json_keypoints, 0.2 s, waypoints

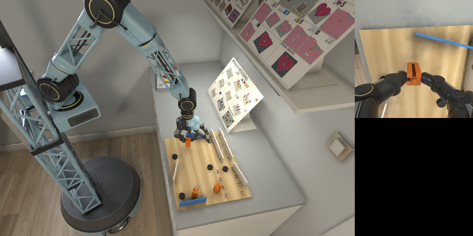R 507 -430 91, 5 -3 -100, 86 -50 6, 20, tips 0 -23 175, 30 108 169, 0 20 178, -30 108 169. Camera 50 -967 966, 41 57 -71, 82 -57 1
{"arm": {"points": [501.7, -426.5, 211.0, 490.2, -420.5, 90.1, 524.8, -440.4, 92.4], "thumb": [0.0, -22.9, 175.3], "index": [30.3, 108.3, 168.7], "middle": [0.0, 20.4, 177.5], "ring": [-30.3, 108.2, 168.8]}}

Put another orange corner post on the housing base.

{"arm": {"points": [523.5, -391.2, 240.9, 518.1, -388.8, 120.3, 540.2, -401.5, 121.8], "thumb": [0.0, -10.9, 171.0], "index": [30.3, 100.3, 173.7], "middle": [0.0, 1.0, 170.1], "ring": [-30.3, 100.2, 173.7]}}
